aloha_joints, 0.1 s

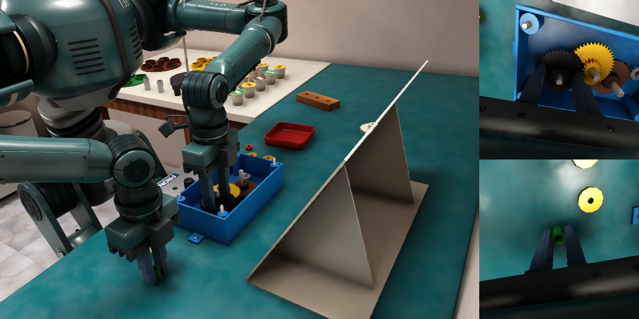R joints 89 54 -110 114 -99 71 -118, 399 -230 17, -1 0 -100, 1 100 0, 17. L joints 88 6 -99 91 -93 80 -95, 404 -54 62, 0 0 -100, 0 100 0, 38. Torso joints 412. Base. Camera 806 -548 487, -50 72 -49, 84 54 -7
[1.529, 0.096, -1.735, 1.580, -1.616, 1.402, -1.654, 0.35, 1.546, 0.944, -1.918, 1.982, -1.729, 1.245, -2.066, 0.16, 0.412, 0.000, 0.000, 0.000]

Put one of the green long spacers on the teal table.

[1.529, 0.096, -1.735, 1.579, -1.616, 1.402, -1.655, 0.15, 1.546, 0.944, -1.917, 1.982, -1.730, 1.245, -2.066, 0.28, 0.412, 0.000, 0.000, 0.000]
